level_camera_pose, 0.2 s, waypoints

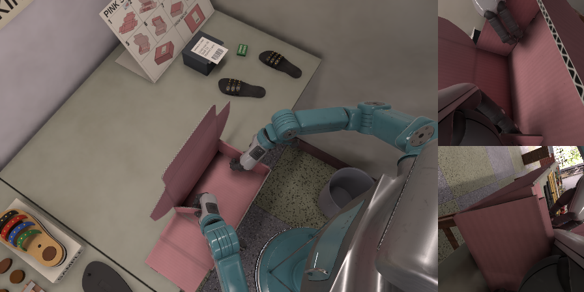R 53 997 374, -41 86 29, -54 3 -84, 7, tips 20 36 123, 21 58 123, 4 58 123. L -74 979 200, -46 89 4, -3 3 -100, 0, tips 12 -40 123, 20 -51 125, 4 -52 124. Base. Camera 1818, -1 92 39, 100 1 0
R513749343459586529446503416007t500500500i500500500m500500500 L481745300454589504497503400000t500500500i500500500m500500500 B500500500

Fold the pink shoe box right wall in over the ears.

R514754343455583533446504416010t496502499i500504501m500503501 L481747300455589503496501400000t508463479i498524486m501510495
